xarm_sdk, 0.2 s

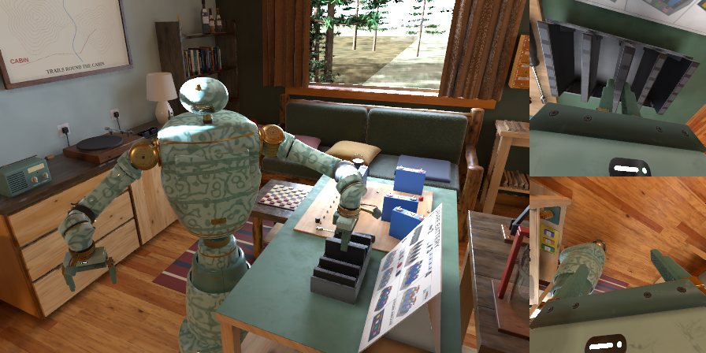R 374 -430 50, -9 0 -100, 0 -100 0, 110. L 500 369 114, -1 -1 -100, 75 -66 0, 14. Base. Camera 1363 -123 802, -88 23 -41, 26 97 -2
right.set_servo_cartesian([373.9, -429.9, 49.8, 179.8, 5.2, 0.0])
right.set_gripper_position(850)
left.set_servo_cartesian([499.6, 368.6, 113.7, -179.9, 0.9, 48.8])
left.set_gripper_position(108)
base.move(0.0, 0.0, 0.0)

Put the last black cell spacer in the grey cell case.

right.set_servo_cartesian([373.8, -429.8, 49.9, 179.8, 5.2, 0.0])
left.set_servo_cartesian([500.1, 368.5, 108.3, -180.0, 0.8, 48.8])
left.set_gripper_position(0)
base.move(0.0, 0.1, 0.0)
